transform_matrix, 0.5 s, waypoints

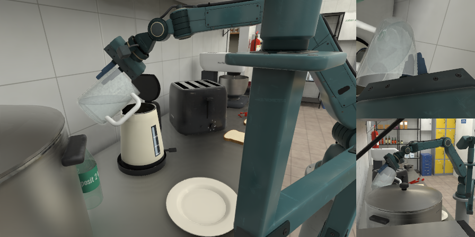R 544 447 320, 61 55 -57, 26 54 80, 10. Camera -41 648 412, 71 -60 -37, -65 -76 -2
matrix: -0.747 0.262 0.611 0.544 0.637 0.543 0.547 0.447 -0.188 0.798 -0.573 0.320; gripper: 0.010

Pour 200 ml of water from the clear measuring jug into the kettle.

matrix: -0.739 0.211 0.640 0.539 0.667 0.360 0.652 0.432 -0.093 0.909 -0.407 0.323; gripper: 0.000
